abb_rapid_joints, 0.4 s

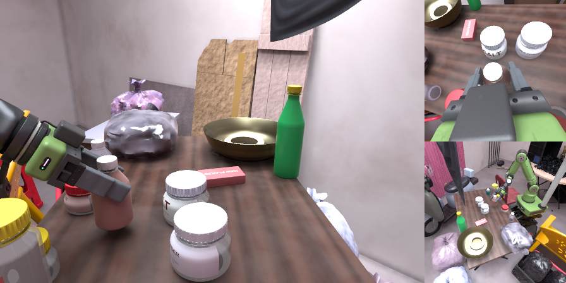R joints 22 29 -10 143 -48 -22 -59, 428 -16 794, 73 30 -62, 38 -92 0, 58. Torso joints 23. Camera 567 -435 1014, 3 94 -34, 100 -3 1
MoveAbsJ [22.4,29.1,-10.2,143.2,-47.9,-22.5,-59.1], vmax, fine, tool0;
g_MoveTo 58.1;
Set_torso [22.6];

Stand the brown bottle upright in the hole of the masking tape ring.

MoveAbsJ [-0.5,21.4,-7.0,137.3,-27.2,-24.7,-29.5], vmax, fine, tool0;
g_MoveTo 53.4;
